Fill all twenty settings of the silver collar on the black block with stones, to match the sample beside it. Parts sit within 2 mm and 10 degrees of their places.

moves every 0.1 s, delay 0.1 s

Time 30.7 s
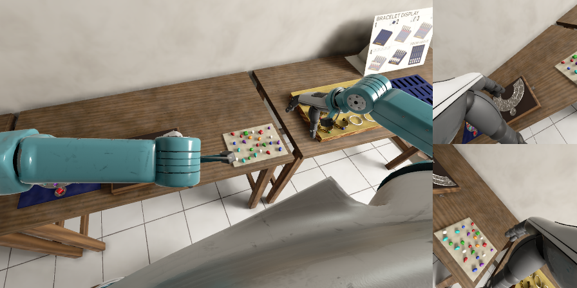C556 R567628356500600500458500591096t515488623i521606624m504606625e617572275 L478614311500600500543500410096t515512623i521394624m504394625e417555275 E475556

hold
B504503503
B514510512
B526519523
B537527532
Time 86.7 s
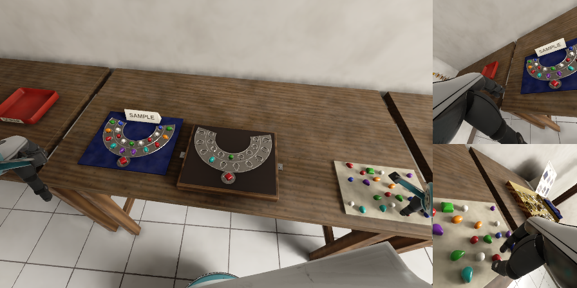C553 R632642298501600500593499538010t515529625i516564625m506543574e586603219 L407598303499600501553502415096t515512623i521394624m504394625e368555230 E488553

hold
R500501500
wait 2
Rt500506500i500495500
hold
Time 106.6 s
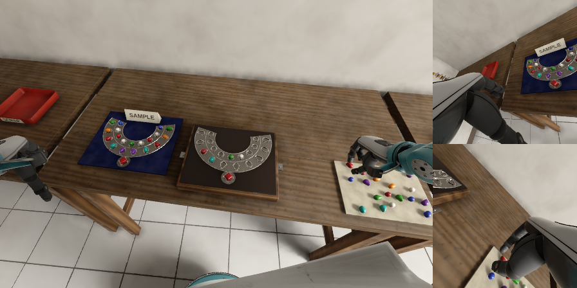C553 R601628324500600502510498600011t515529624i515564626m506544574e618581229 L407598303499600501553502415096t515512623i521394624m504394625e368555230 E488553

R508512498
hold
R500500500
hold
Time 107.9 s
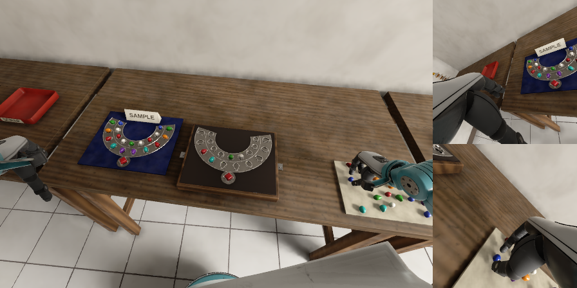C553 R604642324501600502514498599011t515529624i515564626m506544574e615585228 L407598303499600501553502415096t515512623i521394624m504394625e368555230 E488553

hold
R500501500
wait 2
Rt500505500i501494500
hold
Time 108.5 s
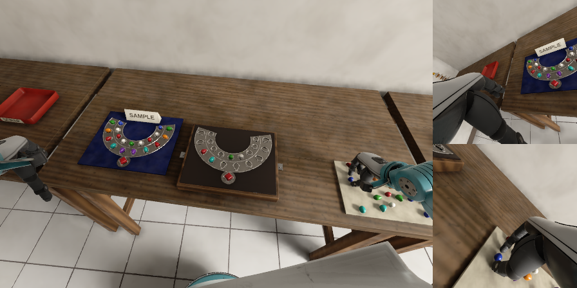C553 R604643324501600502514498599010t515529624i515564626m506544574e614585228 L407598303499600501553502415096t515512623i521394624m504394625e368555230 E488553

R499501500t500505500i501494500
Rt500505500i500494500
Rt500505500i500494500
Rt501502499i500497499
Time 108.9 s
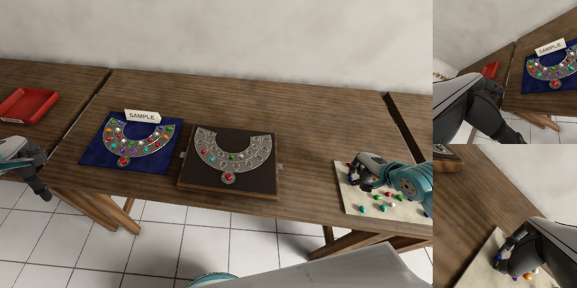C553 R604643324501600502514498599004t514532625i516558627m506544574e614585228 L407598303499600501553502415096t515512623i521394624m504394625e368555230 E488553

Rm500500499
R500502500m500500498
R500502500
hold
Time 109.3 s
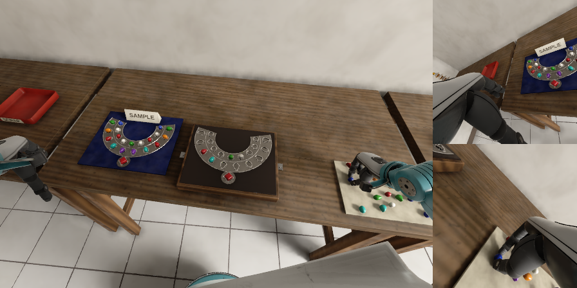C553 R604643324501600502514498599004t515532624i516557626m506544572e614586228 L407598303499600501553502415096t515512623i521394624m504394625e368555230 E488553

R500501500
R500500500
R500497500
R500495500
R500491500
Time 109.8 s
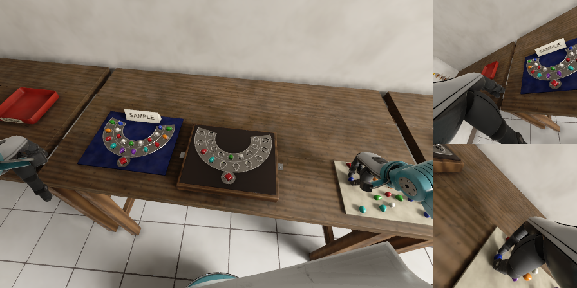C553 R604642324500600502514498599004t515532624i516557626m506544572e615585228 L407598303499600501553502415096t515512623i521394624m504394625e368555230 E488553

R499487500
R497486502500498500500
R494489504499497500500
R484492508499496500500
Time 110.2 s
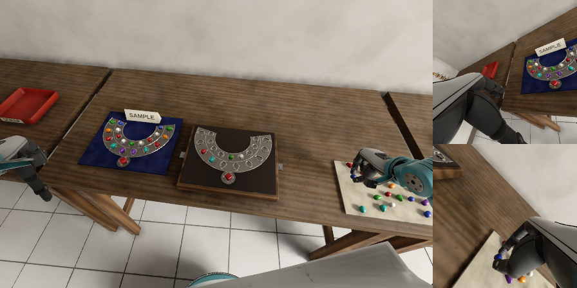C553 R603637325501600501512499599004t515532624i516557626m506544572e616583229 L407598303499600501553502415096t515512623i521394624m504394625e368555230 E488553

R471493514500495500500
R460492520500494500500
R453489523500493500500
R451488525500491500500
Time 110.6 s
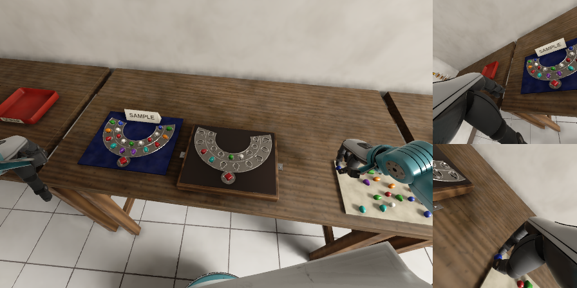C553 R588633332501600501503499600004t515532624i516557626m506544572e615587240 L407598303499600501553502415096t515512623i521394624m504394625e368555230 E488553

R451488525500490501500
R451488524500490501500
R450488524500489501500
R450490524500488500500
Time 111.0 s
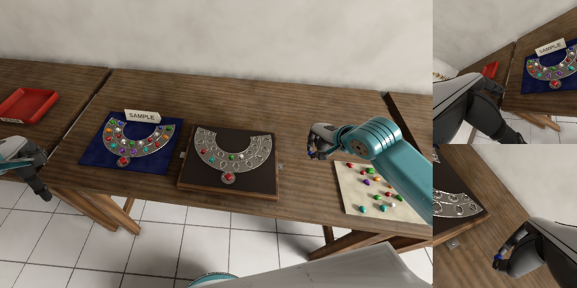C553 R567628342500600501489499599004t515532624i516557626m506544572e609591257 L407598303499600501553502415096t515512623i521394624m504394625e368555230 E488553

R450495525501487500500
R450499525501486501500
R450500524500484501500
R455501522500484501500
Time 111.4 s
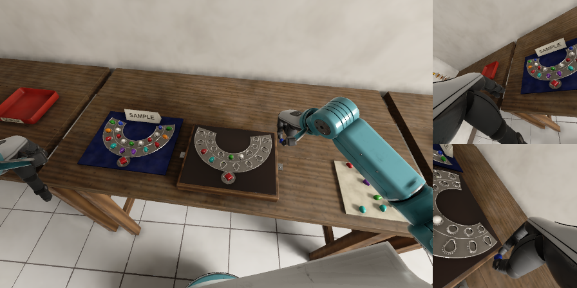C553 R546627353500600501469499595004t515532624i516557626m506544572e597595273 L407598303499600501553502415096t515512623i521394624m504394625e368555230 E488553

R463504518500484501500
R474507512501485501500
R484508507501488500500
R493507504500493500500
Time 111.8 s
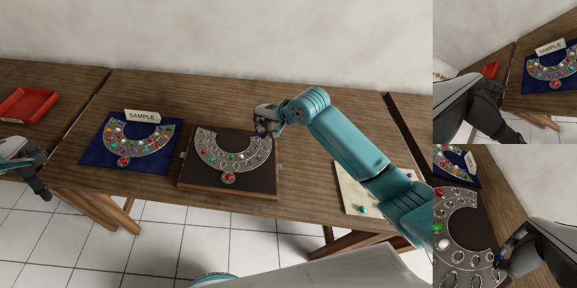C553 R534630358500600501450499586004t515532624i516557626m506544572e590594281 L407598303499600501553502415096t515512623i521394624m504394625e368555230 E488553

R498503502
hold
R500500500501500501500
hold
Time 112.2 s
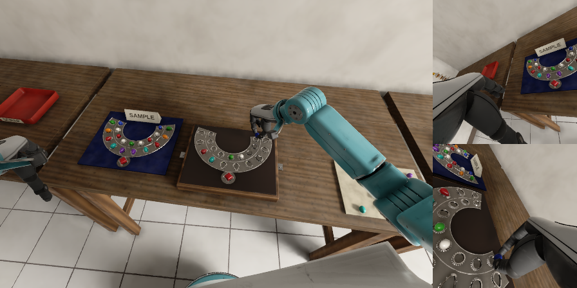C553 R533630359499600501447498585004t515532624i516557626m506544572e590594281 L407598303499600501553502415096t515512623i521394624m504394625e368555230 E488553

R501500500500500500500
hold
R500500500
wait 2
R500504500
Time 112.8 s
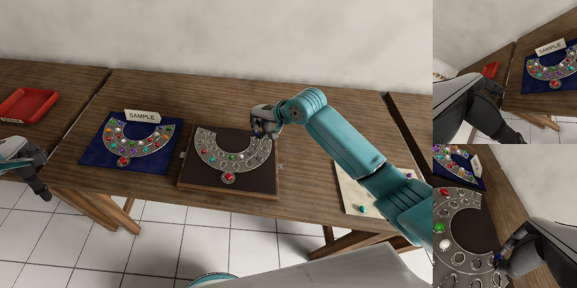C553 R533630359499600501447498585004t515532624i516557626m506544572e590594281 L407598303499600501553502415096t515512623i521394624m504394625e368555230 E488553

R500508500
R500509500
R500508500
R500506500
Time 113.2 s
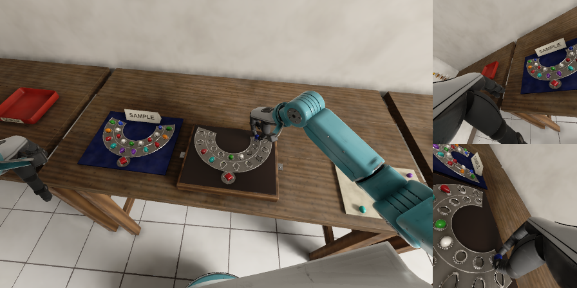C553 R533634359499600501447498585004t515532624i516557626m506544572e589595280 L407598303499600501553502415096t515512623i521394624m504394625e368555230 E488553

R500505500
R499504500
R499503500
hold
